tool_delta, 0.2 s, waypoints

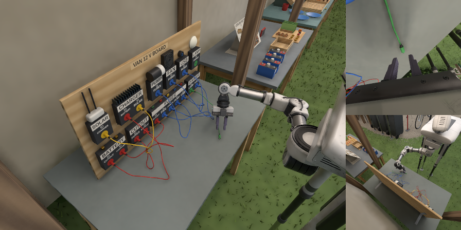R 262 882 834, -5 87 -50, 99 -1 -10, 29. Base. Camera 946, -1 68 73, 100 1 0

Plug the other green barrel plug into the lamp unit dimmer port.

R505499526 B500500500
